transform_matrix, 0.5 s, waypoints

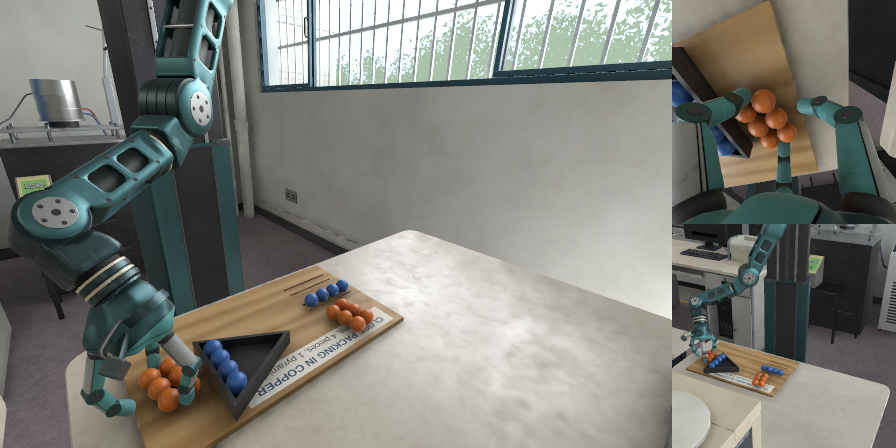R 274 -332 34, 0 0 -100, -90 -44 0, 70, tips 0 -51 153, 23 14 153, -45 26 153. Base. Camera 656 -467 396, -51 79 -35, 84 55 1
matrix: 0.441 -0.897 0.002 0.274 -0.897 -0.441 0.000 -0.332 0.001 -0.002 -1.000 0.034; gripper: 0.070; thumb: 0.000 -0.051 0.153; index: 0.023 0.014 0.153; middle: -0.045 0.026 0.153
base: 0.000 0.000 0.000

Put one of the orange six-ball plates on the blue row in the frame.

gripper: 0.064; index: 0.015 0.008 0.153
